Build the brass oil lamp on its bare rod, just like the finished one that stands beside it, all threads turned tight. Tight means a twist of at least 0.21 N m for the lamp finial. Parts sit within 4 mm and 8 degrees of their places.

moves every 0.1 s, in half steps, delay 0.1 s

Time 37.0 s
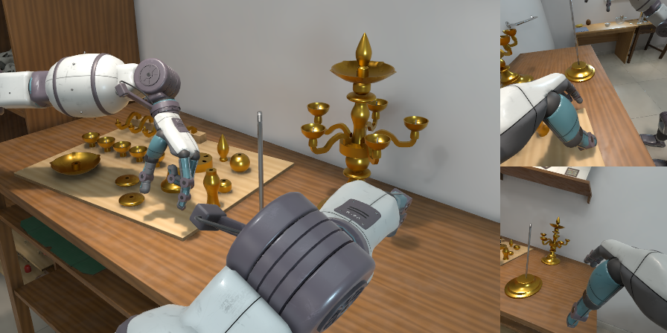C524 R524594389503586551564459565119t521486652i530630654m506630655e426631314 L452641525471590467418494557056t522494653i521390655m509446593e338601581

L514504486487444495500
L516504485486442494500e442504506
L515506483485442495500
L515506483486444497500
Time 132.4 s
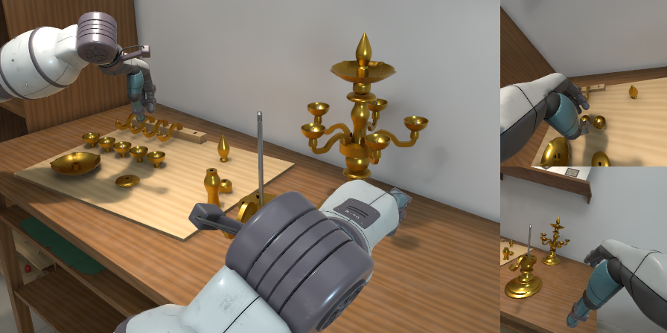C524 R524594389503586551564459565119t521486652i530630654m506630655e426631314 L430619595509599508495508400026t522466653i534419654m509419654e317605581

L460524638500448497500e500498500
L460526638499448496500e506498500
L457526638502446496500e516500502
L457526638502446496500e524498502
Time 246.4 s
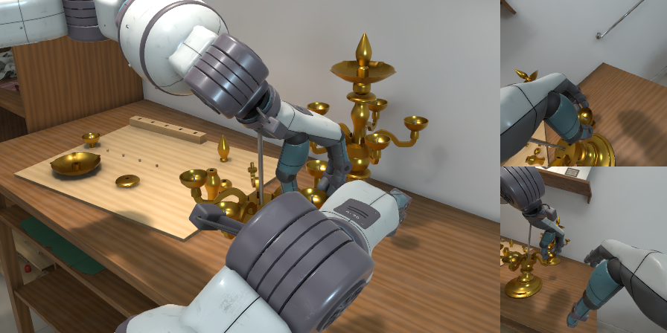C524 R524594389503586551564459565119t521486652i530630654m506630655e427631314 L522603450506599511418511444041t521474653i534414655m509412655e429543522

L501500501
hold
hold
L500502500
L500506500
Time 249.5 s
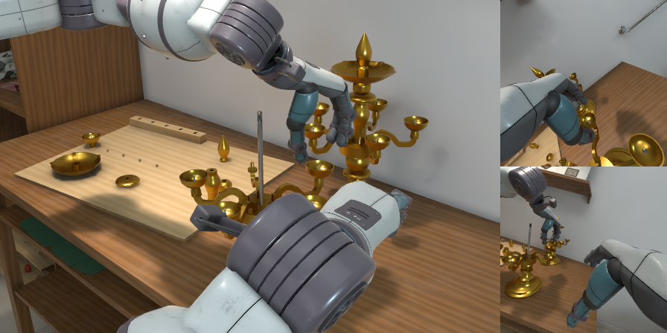C524 R524594389503586551564459565119t521486652i530630654m506630655e427631314 L525595482506599510423511437062t521483653i533401655m509401655e419542541

L417522610499490501500e419510597
L413530606499490501500e415518593
L410526603499490501500e410516589
L407526603499492501500e403514584
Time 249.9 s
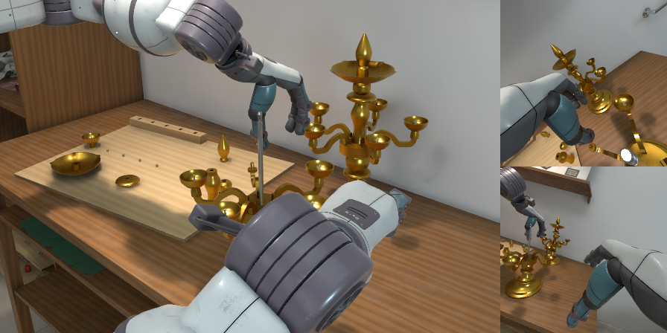C524 R524594389503586551564459565119t521486652i530630654m506630655e426631314 L509599504505599509427510432062t521483653i533401655m509401655e402544560

L406528601499492501500e399514580
L406526601499492501500e397512571
L404528600499490501500e390514567
L407526600499490501500e388510560
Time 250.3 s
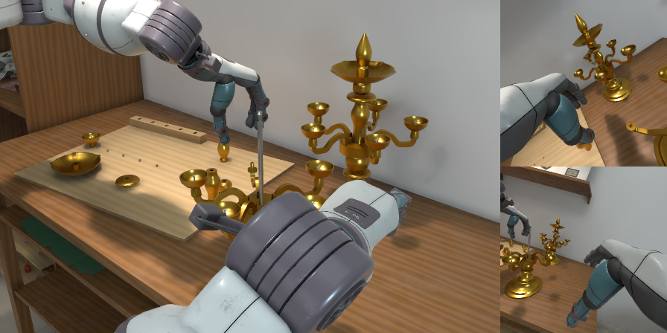C524 R524594389503586551564459565119t521486652i530630654m506630655e427631314 L490605525505599509431510428062t521483653i533401655m509401655e382547577

L407528600499492501500e383510554
L407532600498492504500e379514550
L406524601499492501500e376510541
L406528601499490501500e373512535
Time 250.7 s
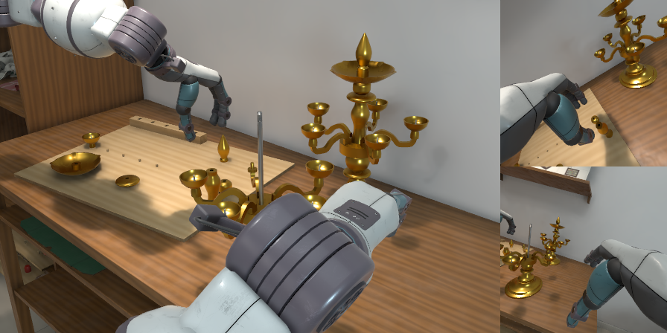C524 R524594389503586551564459565119t521486652i530630654m506630655e426631314 L471610545504600508436509424062t521483653i533401655m509401655e358549588

L406528601499490501500e372510528
L407524600499492501500e371504521
L407530600499492501500e372508514
L407526600499492501500e375512506
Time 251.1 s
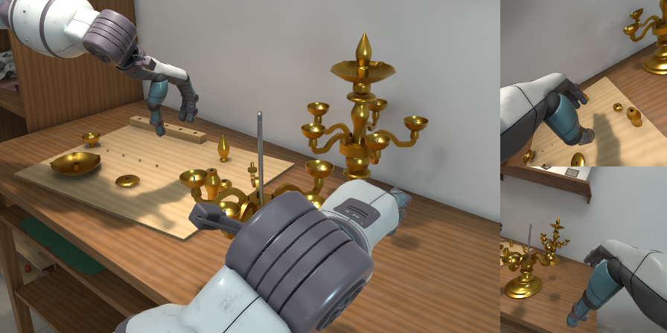C524 R524594389503586551564459565119t521486652i530630654m506630655e426631314 L452616565503600507440508420062t521483653i533401655m509401655e332551594

L406526601499490501500e373506500
L406526601499490501500e376502494
L406528601499492501500e386502488
L407528600500492500500e384502483
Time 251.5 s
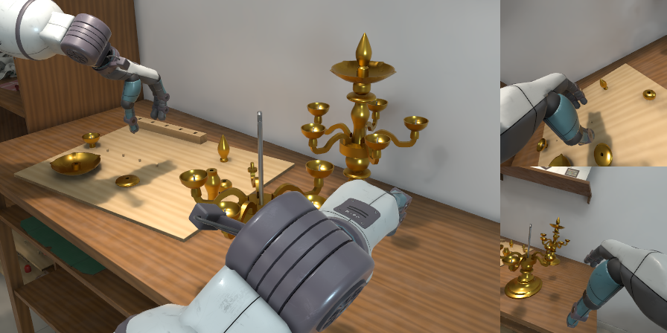C524 R524594389503586551564459565119t521486652i530630654m506630655e426631314 L432621585503600506446506416062t521483653i533401655m509401655e307552594

L407526600499492499500e393500478
L407528600499490499500
L406528601499490501500
L406528601499492501500
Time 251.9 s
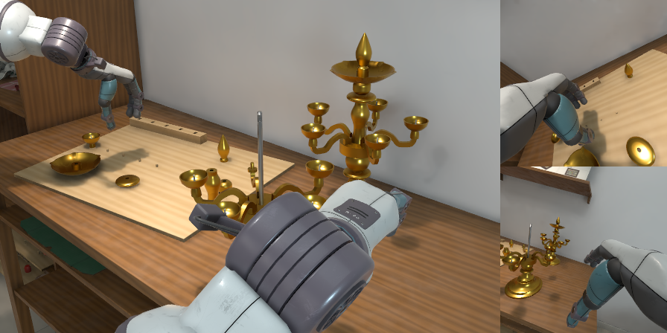C524 R524594389503586551564459565119t521486652i530630654m506630655e427631314 L414627605503600505450506413062t521483653i533401655m509401655e285553590

L407526600500492500500
L409526598500492500500
L413528591500492500500
L432542573499494499500
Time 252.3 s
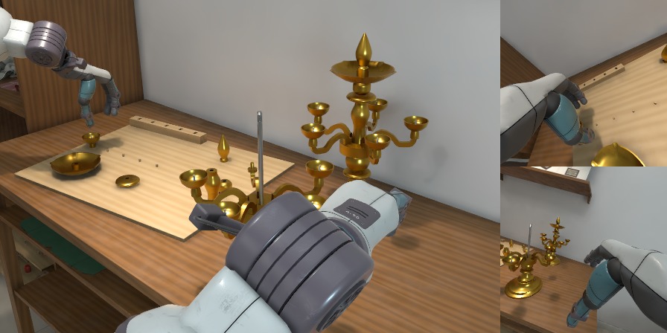C524 R524594389503586551564459565119t521486652i530630654m506630655e427631314 L395632625502600504455504411062t521483653i533401655m509401655e269552584

L455556549500496500500
L478556524500498500500
L493546507
L500524500
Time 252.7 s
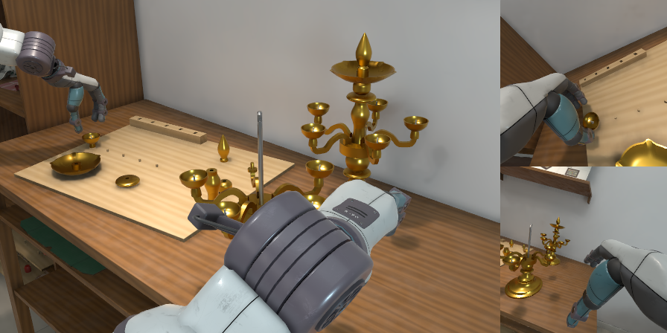C524 R524594389503586551564459565119t521486652i530630654m506630655e427631314 L384642636502600503458504409062t521483653i533401655m509401655e265552582

L501510499
hold
hold
hold
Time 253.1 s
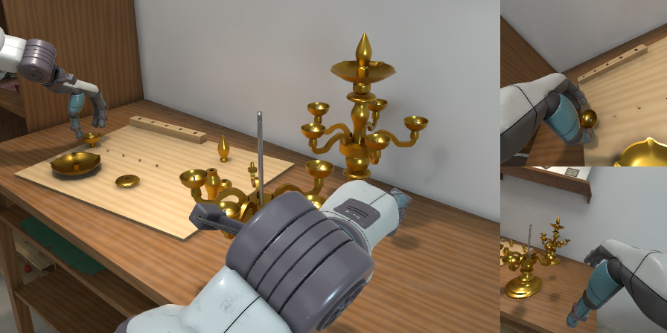C524 R524594389503586551564459565119t521486652i530630654m506630655e427631314 L384645636502600504458504409062t521483653i533401655m509401655e266553582

L503512500t500496500i500503500m500504500
L503522500i500501500m500502499
L503528500t501493500i500503500m500504499
L500524500t500498500m500501500
Lt500498500i500502500m500502500
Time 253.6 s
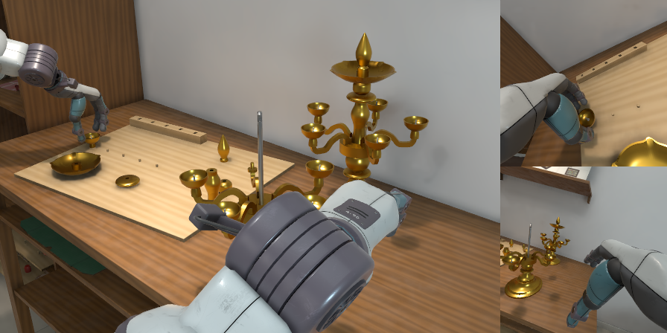C524 R524594389503586551564459565119t521486652i530630654m506630655e427631314 L384648636502600504458504409056t521479653i533403655m509404654e267554583

L499506501t500502500m500500501
Lt500501500
Lt500499500i500502500m500502500
Lt500495500i500505500m500505500
Li500505500m500506500
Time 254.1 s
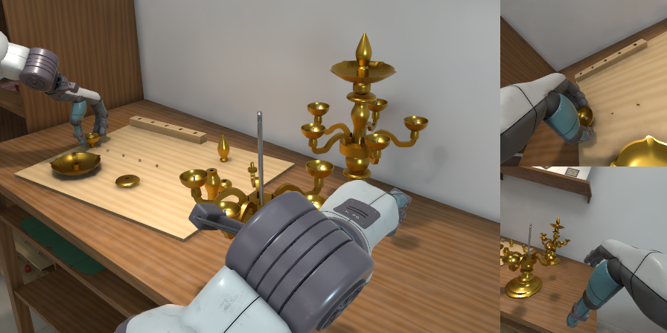C524 R524594389503586551564459565119t521486652i530630654m506630655e427631314 L384650636502600504458504409053t521479653i533405655m509405655e268554583

Lt500496500i500506500m500506500
Lt500501500i500506500m500506500
Li500506500m500501499
Lt500499500i500501500m500501499
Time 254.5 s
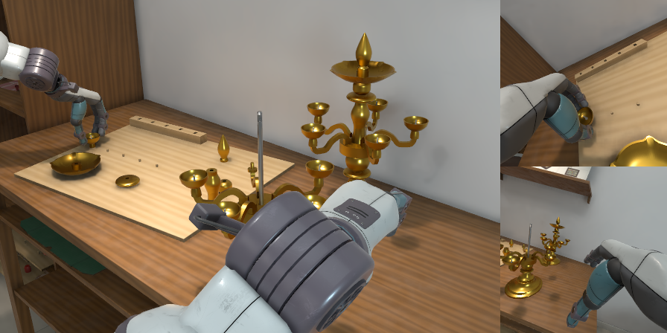C524 R524594389503586551564459565119t521486652i530630654m506630655e427631314 L384650636502600504458504409044t522476653i533412655m509411655e268554583

Lt500493499i500501499m500502499
Lt501489498i500502499m500504499
Lt501487498i500504499m500506499
Lt501489498
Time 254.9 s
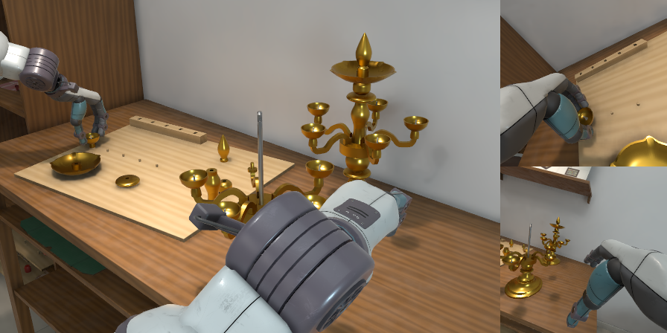C524 R524594389503586551564459565119t521486652i530630654m506630655e427631314 L384650636502600504458504409043t522475653i533413654m509411655e268554583

Li499505499
L500498500
L500488500t500490499
L500478500
